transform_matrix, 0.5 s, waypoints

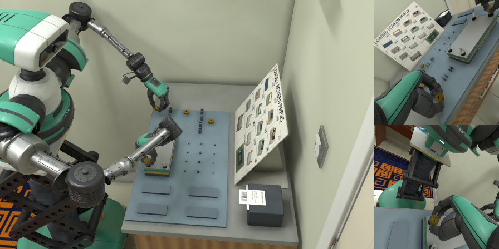R 421 -34 84, 0 0 -100, -87 50 0, 18, tips 15 30 124, 24 63 126, 6 63 125, -10 43 56, -22 42 51. L 405 302 58, 0 0 -100, -93 37 0, 18, tips 15 -24 124, 24 -57 126, 7 -59 125, -10 -40 63, -21 -39 57. Base. Camera 680 -966 1080, -9 75 -66, 99 10 -2
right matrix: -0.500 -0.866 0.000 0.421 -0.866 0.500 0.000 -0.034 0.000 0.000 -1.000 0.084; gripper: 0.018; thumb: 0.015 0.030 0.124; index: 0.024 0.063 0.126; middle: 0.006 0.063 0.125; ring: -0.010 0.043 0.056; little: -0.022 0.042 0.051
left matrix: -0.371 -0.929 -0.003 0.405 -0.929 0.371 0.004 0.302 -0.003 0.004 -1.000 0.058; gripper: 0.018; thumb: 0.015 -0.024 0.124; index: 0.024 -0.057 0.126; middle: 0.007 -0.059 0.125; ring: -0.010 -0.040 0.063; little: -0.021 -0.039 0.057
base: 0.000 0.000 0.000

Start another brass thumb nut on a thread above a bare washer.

right gripper: 0.004; thumb: 0.014 0.041 0.121; index: 0.023 0.058 0.124; middle: 0.006 0.056 0.123; ring: -0.011 0.042 0.056
left matrix: 0.284 -0.959 0.001 0.440 -0.959 -0.284 0.001 0.235 -0.001 -0.002 -1.000 0.091; gripper: 0.003; thumb: 0.016 -0.038 0.121; index: 0.023 -0.050 0.123; middle: 0.006 -0.053 0.123; ring: -0.010 -0.040 0.058; little: -0.021 -0.040 0.053
